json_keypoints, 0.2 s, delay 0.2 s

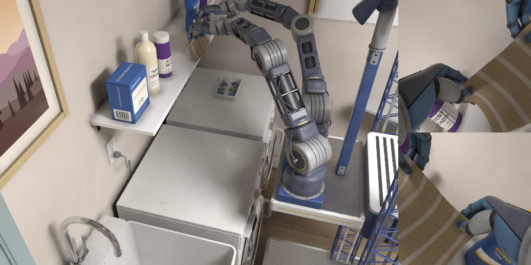R 774 -469 574, 52 25 -82, 81 18 56, 0, tips 13 35 103, 18 48 106, 4 48 104, -11 44 103. L 762 -320 576, 53 -13 -84, -85 -3 -53, 0, tips 14 -36 102, 17 -49 105, 3 -48 105, -11 -44 103. Camera 259 1223 1377, 23 -73 -64, -96 -29 -1
{"right": {"points": [712.2, -499.4, 672.3, 765.8, -470.7, 568.4, 782.2, -467.0, 579.8], "thumb": [13.5, 34.6, 102.9], "index": [17.7, 47.7, 105.5], "middle": [3.7, 47.5, 104.5], "ring": [-11.2, 44.1, 102.7]}, "left": {"points": [697.6, -305.3, 676.3, 753.1, -320.6, 570.5, 770.1, -320.0, 581.3], "thumb": [14.2, -35.7, 102.3], "index": [17.5, -48.5, 104.7], "middle": [3.3, -48.3, 105.0], "ring": [-11.0, -44.1, 102.6]}}

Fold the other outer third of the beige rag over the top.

{"right": {"points": [772.6, -480.4, 660.2, 833.1, -452.7, 559.9, 848.7, -449.6, 572.1], "thumb": [15.2, 50.5, 95.9], "index": [16.9, 35.8, 100.5], "middle": [3.8, 43.4, 102.4], "ring": [-10.9, 42.6, 102.0]}, "left": {"points": [763.9, -286.5, 663.8, 825.0, -303.0, 561.4, 841.2, -302.9, 573.0], "thumb": [14.7, -48.5, 96.5], "index": [16.9, -38.4, 100.7], "middle": [3.8, -43.9, 103.2], "ring": [-11.0, -44.8, 102.6]}}
